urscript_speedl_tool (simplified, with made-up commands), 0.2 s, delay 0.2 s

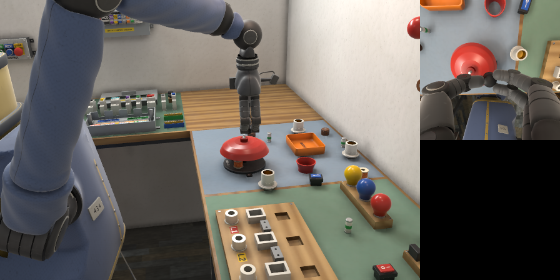R 90 428 1049, 0 100 0, 2 0 -100, 15, tips 0 -22 158, 15 14 160, -15 17 161. Base. Camera 571, -2 40 92, 100 4 0

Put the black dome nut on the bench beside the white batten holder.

speedl(in_tool([0.049, 0.122, -0.002, 0.01, 0.00, 1.26]), a=5)
rq_move(255)
set_thumb([0.000, 0.000, 0.000])
set_index([0.000, 0.000, 0.000])
set_middle([0.000, 0.000, 0.000])
set_base([0.000, 0.000, 0.00])
